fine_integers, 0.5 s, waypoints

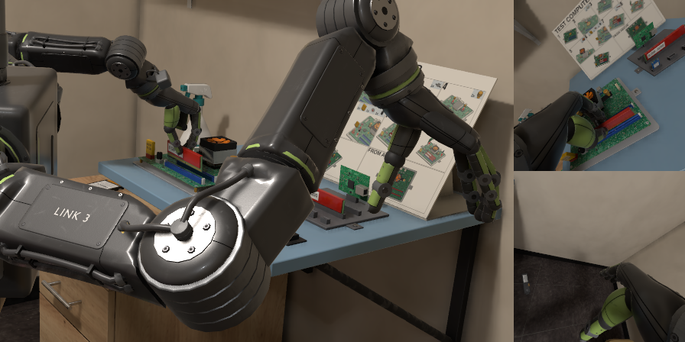R 537 -241 994, 0 0 -100, 100 0 0, 96, tips 15 -12 123, 21 106 124, 4 106 125, -13 107 122, -28 104 102. L 302 482 853, 10 5 -99, -86 -50 -11, 2, tips 16 -38 124, 24 -54 125, 7 -54 125, -10 -42 56, -22 -42 51. Base. Camera 232 -997 1253, 14 95 -28, 99 -13 7
53671,-24131,99433,-22207,-22211,12,9600,1496,-1204,12306,2111,10564,12424,395,10632,12533,-1254,10668,12163,-2815,10435,10223,30221,48235,85322,-26378,15177,-903,174,1565,-3752,12387,2404,-5404,12542,745,-5448,12493,-977,-4236,5623,-2212,-4154,5110,0,0,0

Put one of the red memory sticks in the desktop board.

53755,-24107,99391,-22197,-22201,31,9600,1492,-1200,12307,2112,10562,12425,393,10631,12533,-1256,10666,12164,-2816,10434,10224,30218,48323,84661,-26405,15171,-859,0,1731,-5479,11741,2168,-4455,12171,578,-4554,12040,-985,-4252,5611,-2169,-4157,5135,2,5,3
